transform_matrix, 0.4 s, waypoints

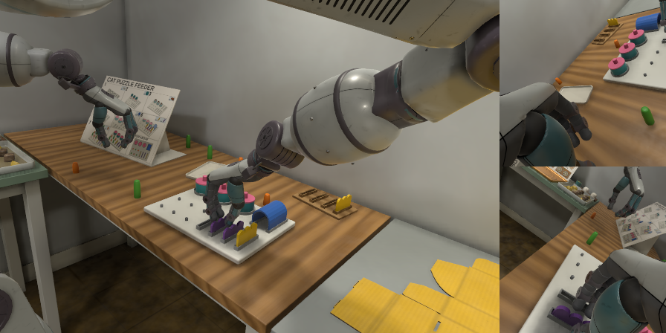R 416 -171 56, 2 7 -100, 16 98 8, 18, tips 21 38 153, 34 76 155, 9 76 154. L 482 277 135, 1 0 -100, -76 65 0, 30, tips 22 -33 153, 34 -83 155, 9 -84 154. Base. Camera -222 -571 473, 83 44 -35, 49 -87 8
right matrix: -0.987 0.161 0.023 0.416 0.162 0.984 0.075 -0.171 -0.011 0.078 -0.997 0.056; gripper: 0.018; thumb: 0.021 0.038 0.153; index: 0.034 0.076 0.155; middle: 0.009 0.076 0.154
left matrix: -0.647 -0.763 0.009 0.482 -0.763 0.647 0.005 0.277 -0.009 -0.004 -1.000 0.135; gripper: 0.030; thumb: 0.022 -0.033 0.153; index: 0.034 -0.083 0.155; middle: 0.009 -0.084 0.154
base: 0.000 0.000 0.000

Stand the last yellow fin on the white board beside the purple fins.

right matrix: -0.985 0.169 0.025 0.430 0.171 0.983 0.074 -0.187 -0.012 0.077 -0.997 0.090; thumb: 0.021 0.039 0.153; index: 0.034 0.078 0.155; middle: 0.009 0.078 0.154
